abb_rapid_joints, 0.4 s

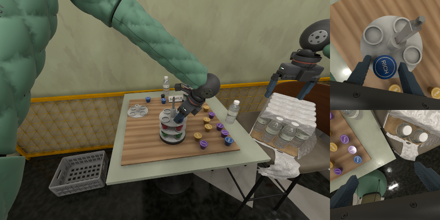R joints 101 67 -83 114 -80 104 -132, 670 -399 301, 0 0 -100, 0 -100 0, 110. L joints 129 11 -128 118 101 -75 151, 636 6 178, 23 41 -88, 87 -50 0, 54. Torso joints 542. Base. Camera 148 7 567, 80 11 -59, 14 -99 0
T_ROB_R: MoveAbsJ [100.8,67.4,-83.1,113.5,-79.6,103.7,-132.4], vmax, fine, tool0;
T_ROB_R: g_MoveTo 110.0;
T_ROB_L: MoveAbsJ [129.4,11.3,-127.7,118.1,101.4,-75.1,151.4], vmax, fine, tool0;
T_ROB_L: g_MoveTo 54.4;
Set_torso [542.2];
Set_base [0.0,0.0,0.0];

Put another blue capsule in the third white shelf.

T_ROB_L: MoveAbsJ [130.7,11.7,-123.9,119.1,103.8,-75.5,150.3], vmax, fine, tool0;
Set_base [0.1,0.0,0.0];
